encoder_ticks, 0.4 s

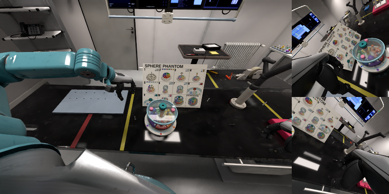R joints 64 84 -62 135 58 -69 56, 393 -325 201, 0 1 -100, 100 0 0, 40, tips 15 19 125, 21 74 125, 4 75 125. L joints 110 76 -105 138 66 -64 52, 387 254 230, 1 0 -100, -96 28 -1, 51, tips 15 -14 124, 24 -79 126, 7 -80 125. Torso joints 453. Base. Head 23 45. Camera 103 32 562, 65 27 -71, 39 -92 0
2771,3006,1345,3588,2709,1265,2685,40,15,19,125,21,74,125,4,75,125,3303,2915,858,3617,2804,1325,2639,51,15,-14,124,24,-79,126,7,-80,125,453,0,0,2048,2309,2562

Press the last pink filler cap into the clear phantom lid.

2771,3005,1345,3588,2708,1264,2685,40,15,19,125,21,74,125,4,75,125,3317,2963,871,3600,2880,1348,2503,50,15,-14,124,24,-79,126,7,-80,125,453,0,0,2048,2310,2562
